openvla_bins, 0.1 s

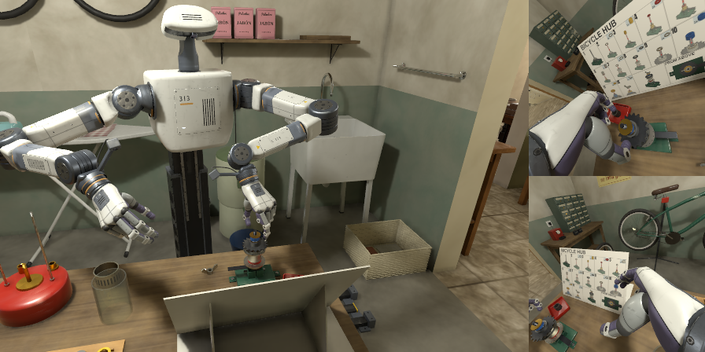R -270 117 767, 67 57 49, 31 38 -87, 80, tips 15 -1 124, 24 94 125, 6 94 125, -10 40 66, -21 39 59. L -23 158 960, -1 92 40, -62 -32 72, 42, tips 18 -9 118, 15 -89 122, 6 -44 74, -10 -41 65, -21 -39 59. Base. Camera 1470, 1 -92 -40

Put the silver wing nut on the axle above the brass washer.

128 128 128 128 128 128 212 128 128 128 128 128 128 128 128 128 128 128 128 128 128 128 128 128 128 128 128 128 184 128 130 128 128 127 128 128 128 128 128 128 128 128 128 128 128 128 128
